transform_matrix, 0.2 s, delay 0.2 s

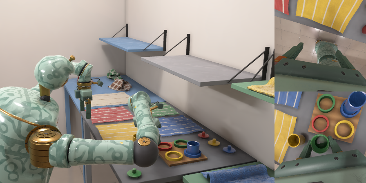R 622 -76 855, 39 20 -90, 42 -91 -2, 53. L 399 210 913, 0 0 -100, 0 -100 0, 110. Base. Camera 66 -1205 1408, 38 89 -26, 92 -39 1
right matrix: 0.819 0.417 0.393 0.622 0.367 -0.909 0.199 -0.076 0.440 -0.018 -0.898 0.855; gripper: 0.053
left matrix: 1.000 0.001 0.000 0.399 0.001 -1.000 0.000 0.210 0.000 0.000 -1.000 0.913; gripper: 0.110
base: 0.000 0.000 0.000

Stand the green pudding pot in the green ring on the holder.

right matrix: 0.816 0.417 0.401 0.691 0.364 -0.909 0.204 -0.068 0.450 -0.020 -0.893 0.855; gripper: 0.050
